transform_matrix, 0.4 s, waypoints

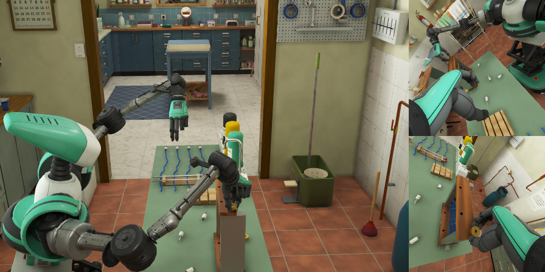R 604 -220 276, 0 0 -100, 67 74 0, 20, tips 16 28 124, 23 63 125, 6 62 125, -10 43 56, -22 42 51. L 504 273 343, 0 0 -100, 19 98 0, 70, tips 15 -4 125, 24 -89 125, 7 -89 125, -10 -40 66, -22 -39 60. Base. Camera 252 -1363 984, 21 91 -37, 97 -23 -1
right matrix: -0.744 0.668 0.001 0.604 0.668 0.744 -0.001 -0.220 -0.002 0.000 -1.000 0.276; gripper: 0.020; thumb: 0.016 0.028 0.124; index: 0.023 0.063 0.125; middle: 0.006 0.062 0.125; ring: -0.010 0.043 0.056; little: -0.022 0.042 0.051
left matrix: -0.981 0.192 0.002 0.504 0.192 0.981 0.003 0.273 -0.001 0.004 -1.000 0.343; gripper: 0.070; thumb: 0.015 -0.004 0.125; index: 0.024 -0.089 0.125; middle: 0.007 -0.089 0.125; ring: -0.010 -0.040 0.066; little: -0.022 -0.039 0.060
base: 0.000 0.000 0.000

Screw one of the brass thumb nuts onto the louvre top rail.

right matrix: -0.024 1.000 0.002 0.604 1.000 0.024 0.000 -0.220 0.000 0.002 -1.000 0.274; gripper: 0.006; thumb: 0.017 0.044 0.119; index: 0.022 0.054 0.122; middle: 0.005 0.054 0.122; little: -0.021 0.041 0.052
left matrix: -0.982 0.189 0.005 0.504 0.189 0.982 0.005 0.273 -0.004 0.006 -1.000 0.342; gripper: 0.071; thumb: 0.015 -0.003 0.125; middle: 0.007 -0.090 0.125; ring: -0.010 -0.040 0.065; little: -0.021 -0.039 0.060
